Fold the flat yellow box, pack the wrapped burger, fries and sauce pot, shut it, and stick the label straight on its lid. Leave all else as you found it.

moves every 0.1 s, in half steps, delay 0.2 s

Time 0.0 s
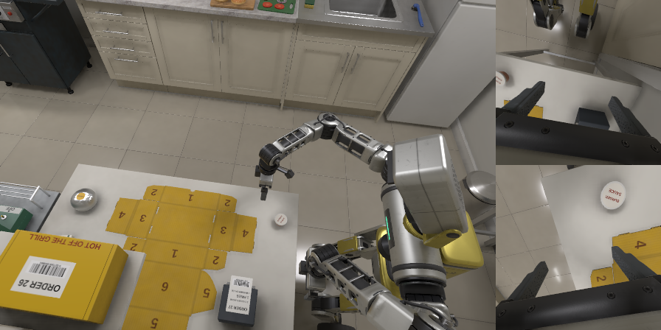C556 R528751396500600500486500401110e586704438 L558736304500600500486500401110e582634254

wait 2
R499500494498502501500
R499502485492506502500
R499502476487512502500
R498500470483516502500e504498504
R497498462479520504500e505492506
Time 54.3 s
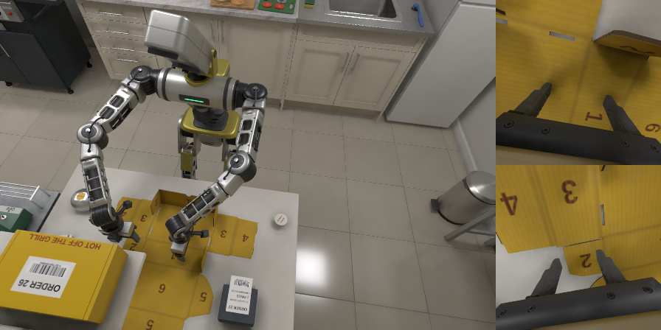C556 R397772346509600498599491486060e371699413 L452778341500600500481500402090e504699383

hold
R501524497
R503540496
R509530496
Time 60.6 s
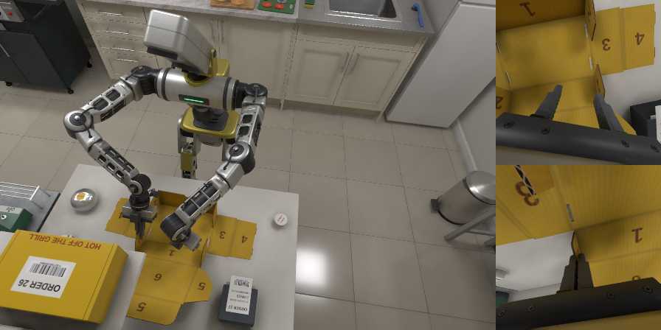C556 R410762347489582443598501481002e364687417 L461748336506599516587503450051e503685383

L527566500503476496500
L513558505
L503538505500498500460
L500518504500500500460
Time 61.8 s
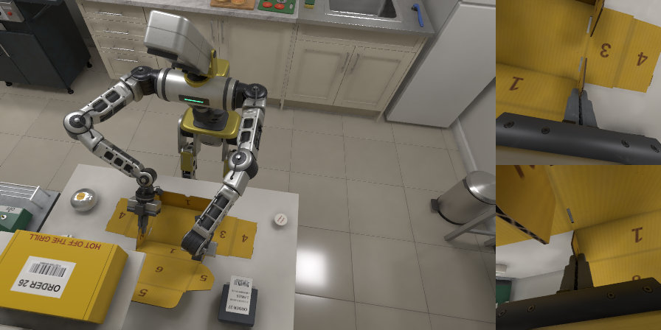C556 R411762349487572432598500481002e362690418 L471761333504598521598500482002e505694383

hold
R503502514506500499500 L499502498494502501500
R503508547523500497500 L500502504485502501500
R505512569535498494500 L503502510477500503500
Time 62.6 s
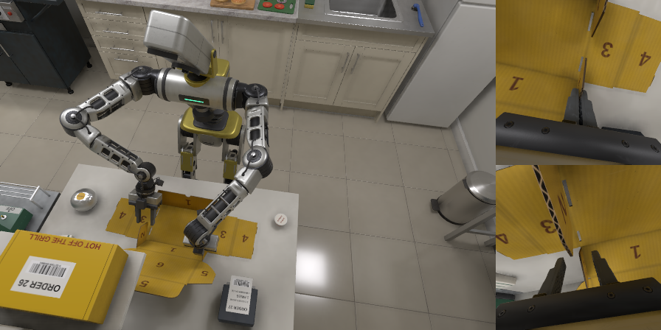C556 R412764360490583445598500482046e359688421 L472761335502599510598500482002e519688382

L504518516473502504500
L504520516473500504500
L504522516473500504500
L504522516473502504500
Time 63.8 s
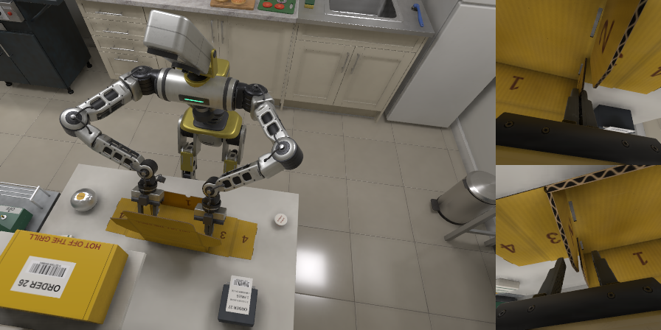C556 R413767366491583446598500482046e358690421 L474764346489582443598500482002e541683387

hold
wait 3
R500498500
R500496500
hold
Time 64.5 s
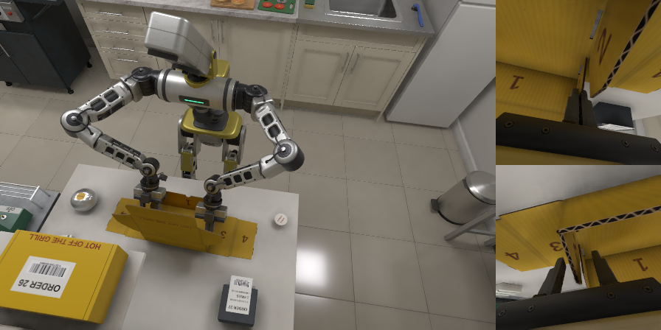C556 R413769368490584446598500482046e358691421 L474764346489579439598500482002e542685387

hold
hold
R501514497
R502526495502502499500
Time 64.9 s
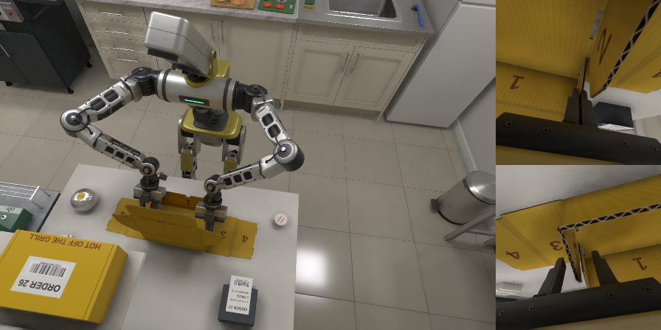C556 R413768368491584446598500482046e358691421 L474764346489579439598500482002e542685387

R499526485
R497518472e512506492
R494520470e513506491
R495522471e513510491
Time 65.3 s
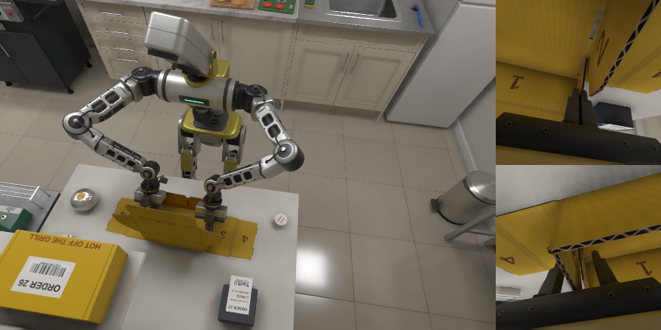C556 R413772367490584446598499481046e359693421 L474764346489579439598500482002e542685387

R496516484e510506493
R500510496499500503460e502506499
R502508499498500501460e504506498
R504508500498500501469
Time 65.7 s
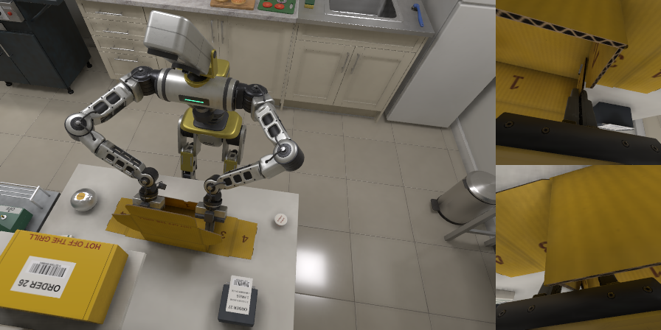C556 R412774361490584447598500482045e361693419 L474764346489579439598500482002e542685387

hold
R500510500
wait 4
L503520505502500499528
hold
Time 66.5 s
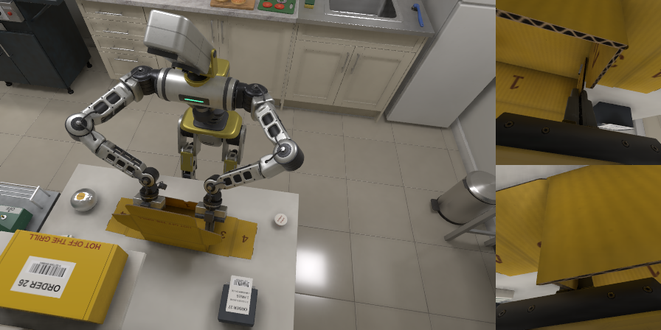C556 R413774361490584447598500482003e362693419 L474764346489578439598500482002e542685387

L503520505
hold
L505476515513500498500e517486507
L516436546535500494500e538460519
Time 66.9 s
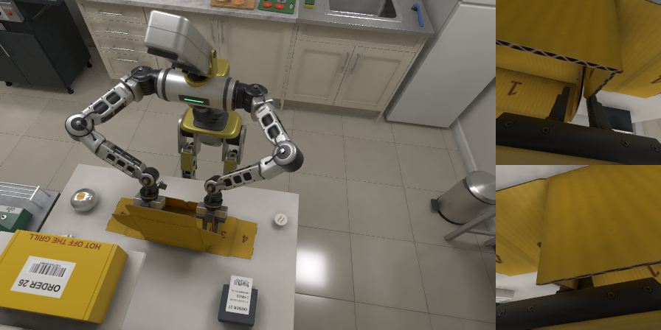C556 R413774361490584447598500482003e361693419 L474767347489579440598500482030e542686387

L535412552546502497490e557444534
L559414529539504507500
R500510500497500495500 L581426496526502516489
R498510501497500486500 L593438472514500524500
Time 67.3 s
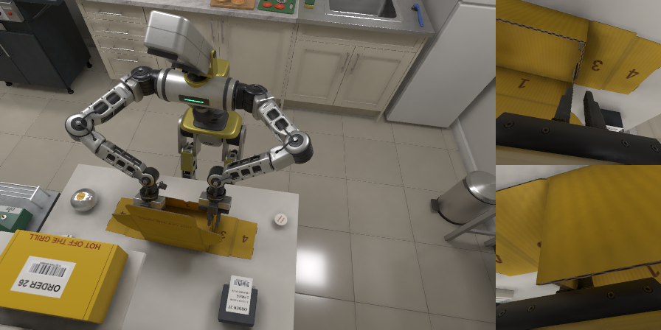C556 R413774361490584447598500482003e362693419 L480753356490591461598503481020e549679391

R498510501496500478500 L601452461508500530492
R496508502495502476500 L608470462506500530500
R496508502495502476500 L611492467507500532500
R498508501495500476500 L612512473506500535500
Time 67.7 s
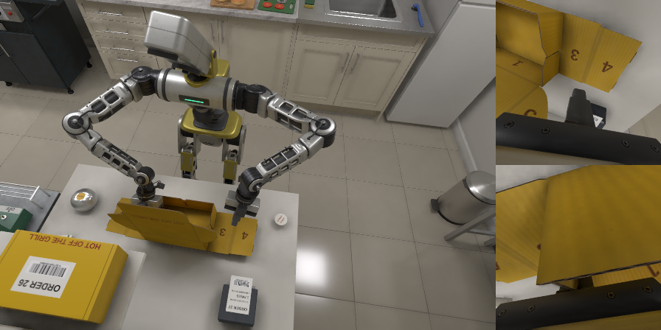C556 R412774361500583445598488482003e358694422 L501740350472591471595524482000e571679407

R498508501496500479500 L598540481505502533500
L571574485503502530500
L528590493503500523500e499520494
L479588504503500514500e489514479
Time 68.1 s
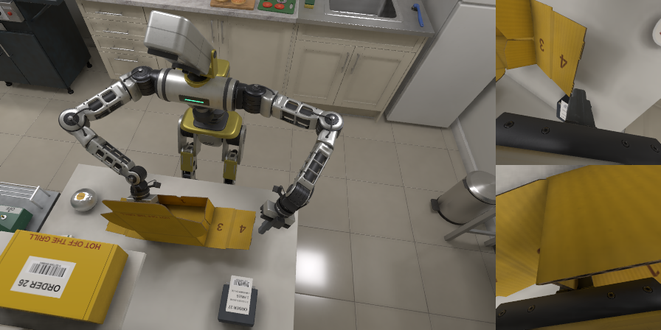C556 R412774361512581443595473483003e352697428 L524745344449582475586549484000e581687421

L440564510501500506500
L420534515
L433510513
L467502505500500500500
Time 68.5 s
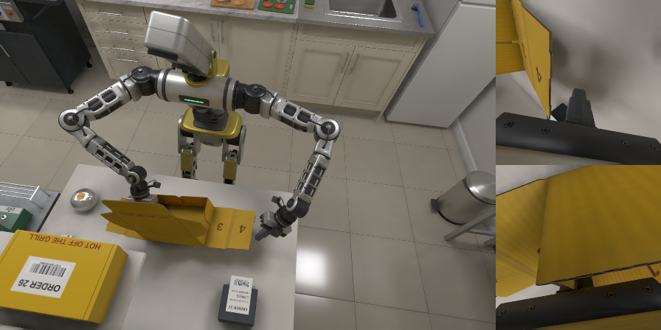C556 R412774361512581442595474483003e351697428 L517762345441577476581557485000e579691418

hold
L500500500
hold
hold
hold
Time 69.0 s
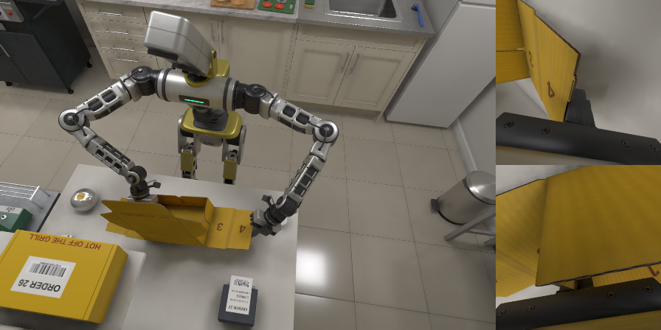C556 R412774361512581442595473483003e351697428 L511762346441577476581557485000e578691415

L500500500
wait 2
R503510501502500508500 L496496500501500506500
R503510501504500518500e525492474 L490494503503500510500
R504510500504502522500e531492469 L489494501503500510500
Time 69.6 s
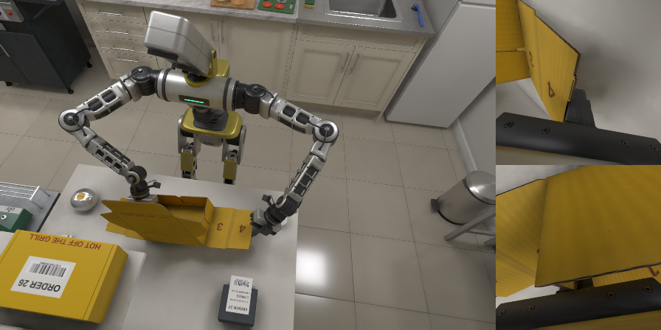C556 R412774361511581442595474483003e351697428 L511762346441577476580558485000e578691416

R503510501504502522500e532496471 L487494500501500511500
R503510501505500524500e534492470 L487494502501500511500
R503510501505500524500 L486490503501500511500
L470478503503500510500
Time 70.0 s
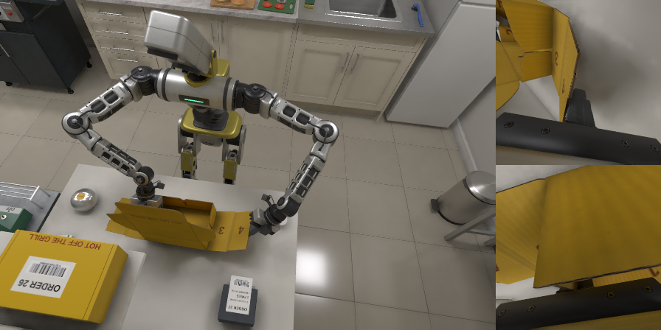C556 R413774361498583444598491482003e357695423 L508761347434572478575564486000e578692416

R499510503503500505500 L452468506503500510511
L443470511502500508500
L443478511500500504535e488486481
L440488510
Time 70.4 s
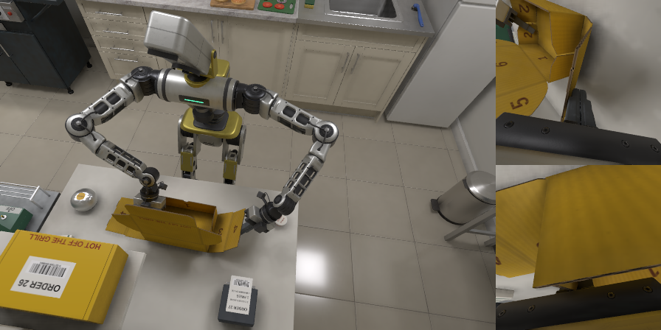C556 R413774361490584446598500482003e362693419 L500755348429567479570570487011e578692416

L437498509499500498520
L438506511501500493500
L440506510499500489500
L446514509497502486500
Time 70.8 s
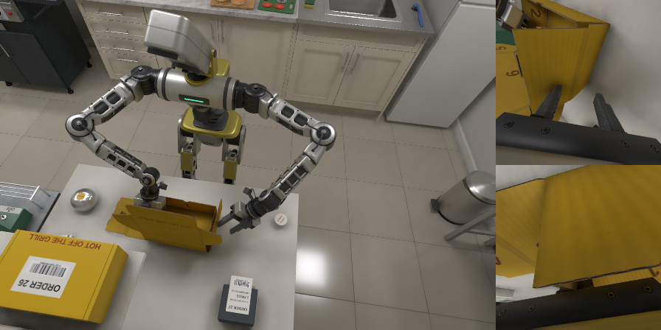C556 R413774361490584446598500482003e362693418 L487753351429567478570570487055e574689411

L453518508499502485500
L455520509499500485500
L455518509496500484500e454480462
L465514506496502475500e460492469
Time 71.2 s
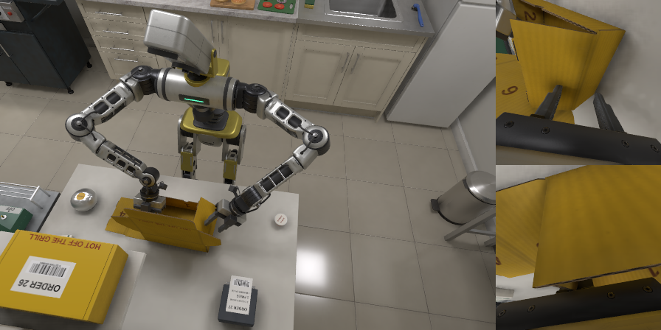C556 R413774361490584446598500482003e362693418 L476756353436574477577562486054e566684402

L479514504497500466500e458496469
L489512501495500462500e454488469
L496512500492500462500
L497514499492500462500
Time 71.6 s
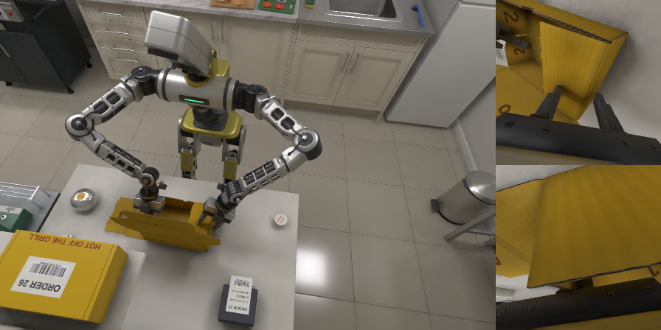C556 R413774361490584446598500481003e361693419 L471758354452584475588545483055e557681395

L497516499494500461500
L499516498496498460500
L502520499497498462487
L505532497497500472500
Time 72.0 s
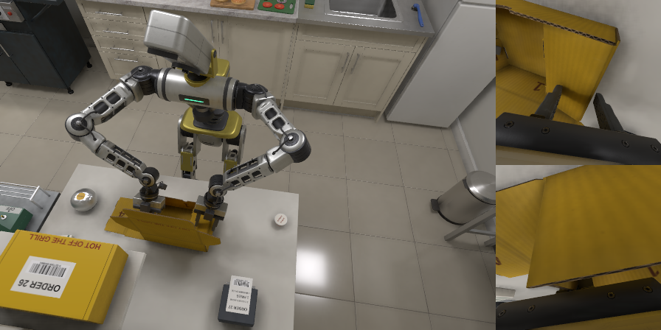C556 R413774361490584446598500481003e362693419 L470759354477592469597518481055e546676389

L510544497499500485495
L510552502
L509554504501500497497
L509550504502500499500e507542496
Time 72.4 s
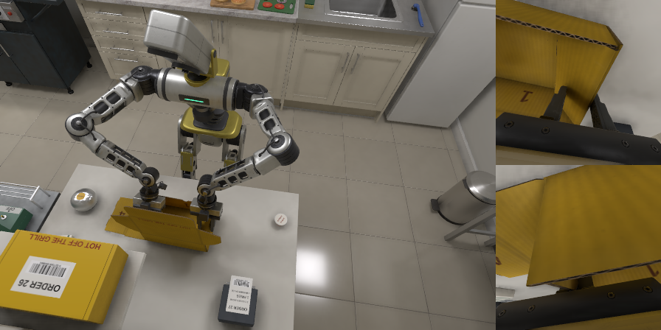C556 R413774361490584446598500481003e362693419 L471764354493594466598500481039e536675386

L509548504e515550499
L514530502
L517512498501500497485
L518504496
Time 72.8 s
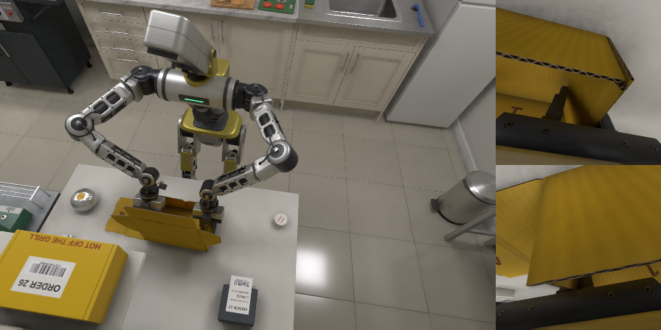C556 R413774361490584446598500481003e362693419 L472773355493594466598501481036e536684385

L516504496500500500500
L514504497
hold
hold
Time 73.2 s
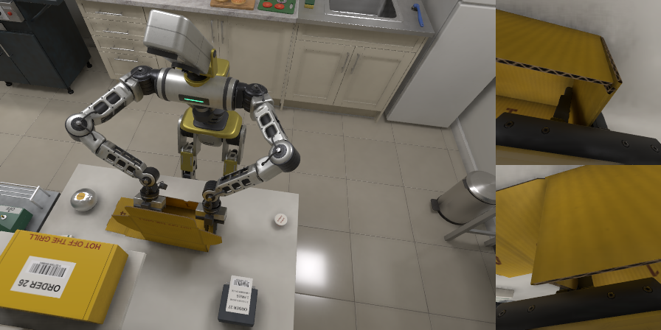C556 R413774361490584446598500482003e362693418 L475774355493594466598500481022e538685385

L506504499500500500478
hold
hold
hold
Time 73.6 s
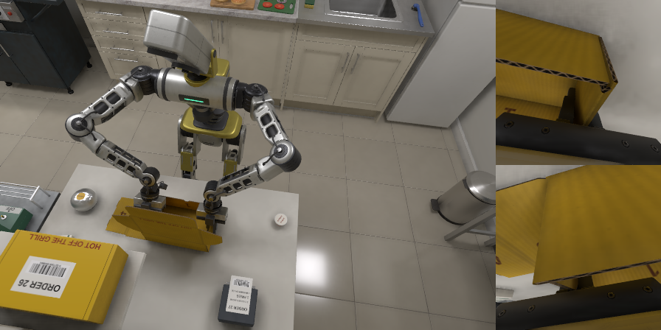C556 R413774361490584446598500482003e362693418 L476774355493594466598500481010e539685386

hold
hold
hold
L500502500499500498500
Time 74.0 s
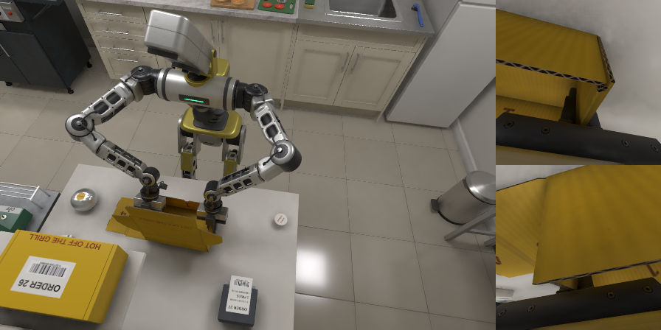C556 R413774361490584446598500482003e362693418 L476774355494594466598500481008e539685386

L503500501494500487500
L505496502487502473510
L511496499480502463508
L511500495478500460509
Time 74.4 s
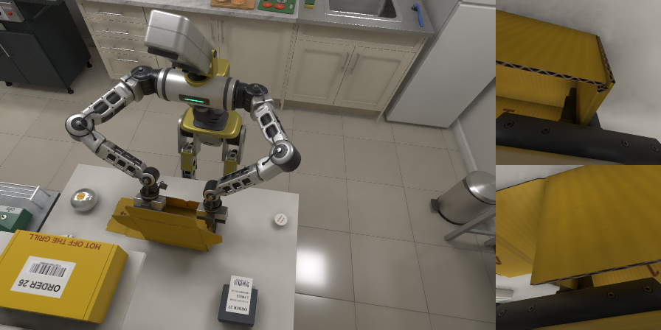C556 R414774361491584446598499482003e362693419 L476774355496594465598497481009e539685386

L506502495485500474500
R496512500501502502528 L503510496491500487505
L502520499
R497502504502502499500 L502530499
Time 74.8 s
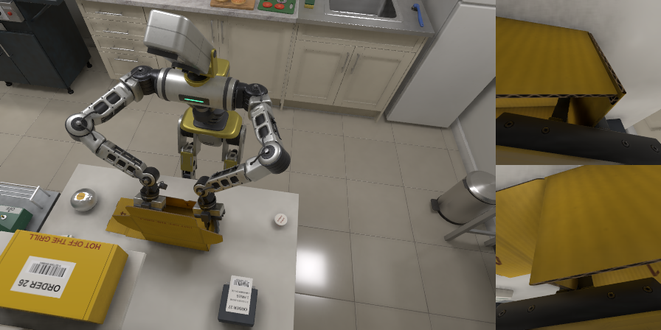C556 R413774361491584446598500482004e362693418 L477773355513588455595476481028e530684383

R499464521513500498500 L502536499499498498497e496534497
R501420538523500497500 L502542499e499540498
R502396544529500495500 L502542499497500499509e495534498
R501402542529500495500 L502538499e495526498
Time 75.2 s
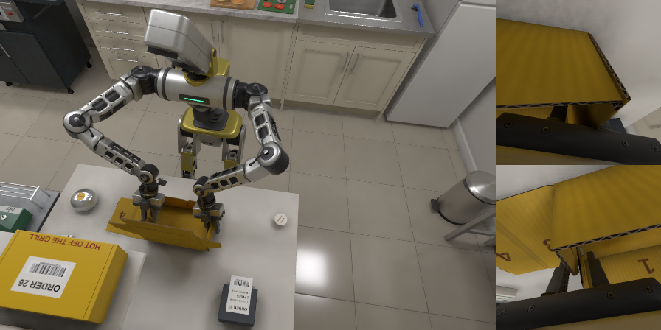C556 R413768365491587452598500482031e361690419 L477774355514588455595475482027e529686383

R501440524519500497500 L502526499e497524499
R501480506 L502514499e500520500
L501510497
L501510497495500498500
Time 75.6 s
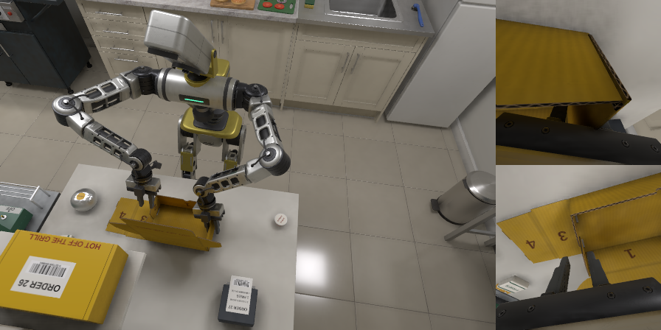C556 R414751372494594466598500481031e357678423 L477774355514589456595475481028e530688383

hold
hold
L501520502496498500500
L503530505
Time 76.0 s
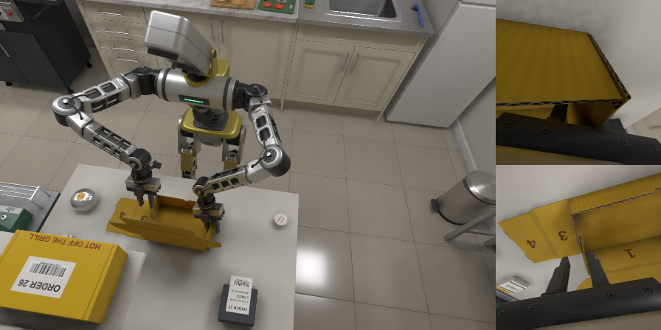C556 R414751372494594466598500481031e357678423 L477774355515588456595475481028e531688383

L503538505497498499500
L503544505
hold
L503542505
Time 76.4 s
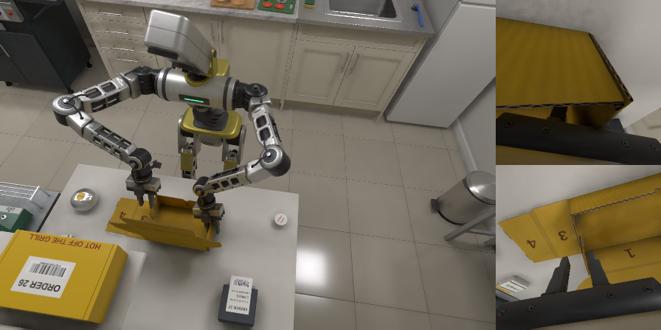C556 R414751372494594466598500481031e357677423 L477774355515588455595475483028e531689383

L503542505
L503538505
L503526505
L503512505
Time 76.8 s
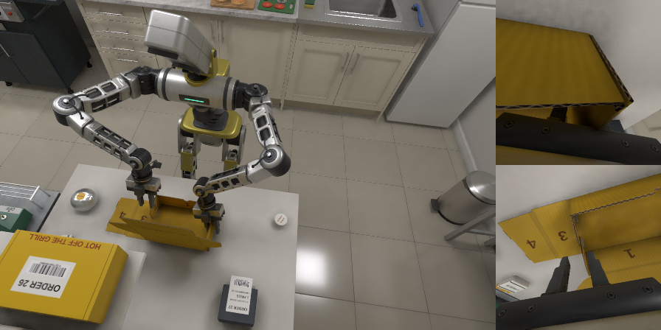C556 R414751372494594466598500481031e357678423 L477775355514589456595476482028e531689383

L502508504
hold
R500500500
hold
